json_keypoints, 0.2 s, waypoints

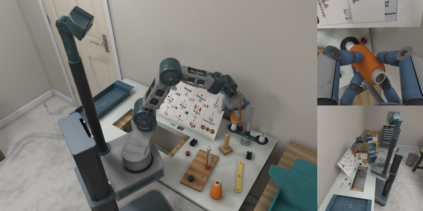R 656 -34 221, 46 11 -88, 77 -54 34, 43, tips 0 -31 156, 29 0 156, 0 31 157, -31 0 156. Base. Camera -211 -801 1206, 35 68 -65, 86 -51 -7
{"arm": {"points": [600.9, -47.3, 326.6, 631.7, -17.6, 210.2, 680.1, -51.4, 231.2], "thumb": [0.0, -30.9, 156.1], "index": [29.2, 0.0, 156.4], "middle": [0.0, 30.7, 156.8], "ring": [-30.7, 0.0, 156.5]}, "base": [0.0, 0.0, 0.000]}

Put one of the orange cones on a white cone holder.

{"arm": {"points": [599.9, -48.1, 323.3, 636.4, -21.1, 209.6, 673.7, -46.8, 225.6], "thumb": [0.0, -18.1, 150.8], "index": [9.6, 0.0, 147.5], "middle": [0.0, 9.1, 146.9], "ring": [-11.0, 0.0, 147.6]}}
